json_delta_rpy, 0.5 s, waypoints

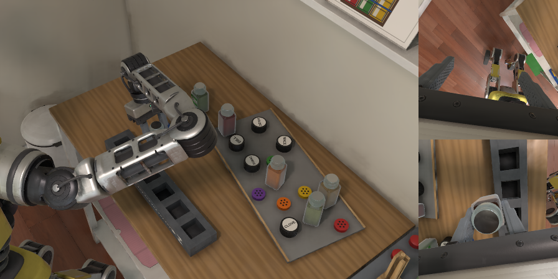R 360 -293 969, -13 -25 -96, -87 50 -1, 43. L 348 249 1169, 0 0 -100, 0 -100 0, 110. Base. Camera -479 -719 1973, 64 21 -74, 31 -95 0

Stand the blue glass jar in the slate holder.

{"right": {"position": {"x": -17.7, "y": 67.0, "z": -23.5}, "rotation": {"roll": 0.8, "pitch": 0.3, "yaw": -6.2}, "grip": 0.30}, "left": {"position": {"x": 0.0, "y": 0.0, "z": 0.1}, "rotation": {"roll": -0.1, "pitch": 0.0, "yaw": 0.0}}, "base": {"forward": -0.3, "left": 0.0, "turn_left": 0.0}}
